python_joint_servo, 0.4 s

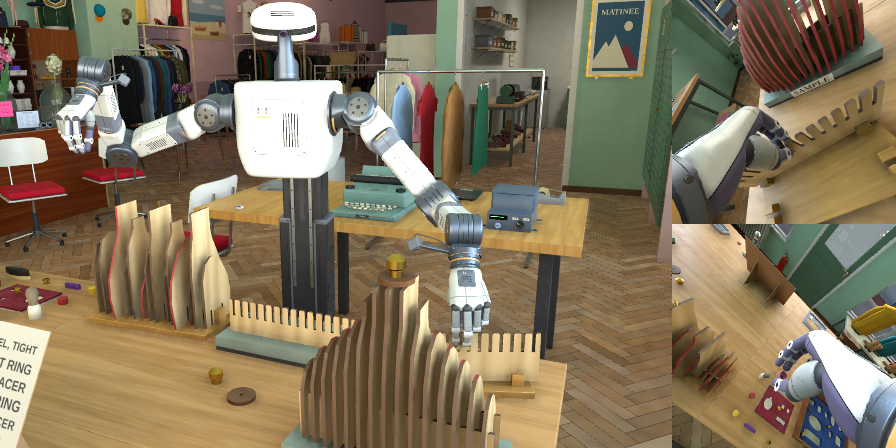R joints -9 68 54 125 81 -103 17, 370 -461 439, 0 0 -100, 100 0 0, 17, tips 15 31 125, 24 63 126, 6 63 125, -10 40 66, -22 39 60. L joints 25 42 -4 68 42 -59 -3, 611 532 110, 0 1 -100, -99 -15 0, 2, tips 15 -41 124, 21 -58 126, 3 -58 124, -10 -40 66, -21 -39 59. Torso joints 767. Base. Camera 1727 565 637, -94 -24 -26, -24 97 -1
right.servo_j([-0.164, 1.189, 0.949, 2.176, 1.411, -1.800, 0.290])
right.gripper.move(0.017)
right.move_thumb(0.015, 0.031, 0.125)
right.move_index(0.024, 0.063, 0.126)
right.move_middle(0.006, 0.063, 0.125)
right.move_ring(-0.010, 0.040, 0.066)
right.move_little(-0.022, 0.039, 0.060)
left.servo_j([0.435, 0.740, -0.072, 1.195, 0.727, -1.028, -0.053])
left.gripper.move(0.002)
left.move_thumb(0.015, -0.041, 0.124)
left.move_index(0.021, -0.058, 0.126)
left.move_middle(0.003, -0.058, 0.124)
left.move_ring(-0.010, -0.040, 0.066)
left.move_little(-0.021, -0.039, 0.059)
torso.move(0.767)
base.move(0.000, 0.000, 0.000)

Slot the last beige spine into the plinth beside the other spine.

right.servo_j([-0.164, 1.188, 0.951, 2.176, 1.412, -1.801, 0.290])
right.move_index(0.023, 0.063, 0.126)
right.move_middle(0.006, 0.063, 0.126)
right.move_ring(-0.010, 0.040, 0.067)
right.move_little(-0.021, 0.039, 0.059)
left.servo_j([0.401, 0.794, -0.038, 1.346, 0.740, -1.136, 0.019])
left.gripper.move(0.000)
left.move_thumb(0.015, -0.049, 0.122)
left.move_index(0.021, -0.054, 0.124)
left.move_middle(0.004, -0.054, 0.123)
left.move_ring(-0.010, -0.040, 0.067)
